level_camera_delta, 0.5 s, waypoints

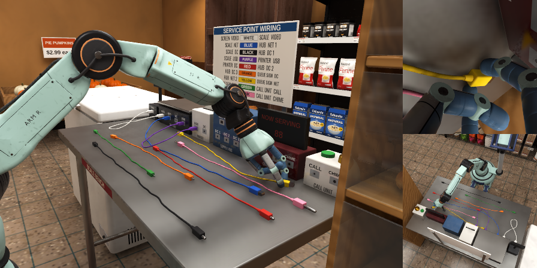R 206 343 736, 52 81 -26, 72 -58 -36, 31, tips 0 28 103, 19 10 147, -18 10 147. Base. Camera 1153, 0 28 96, 100 -1 0

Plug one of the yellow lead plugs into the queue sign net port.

R500500500500500500474t500500500i475490486m524489486 B500500500
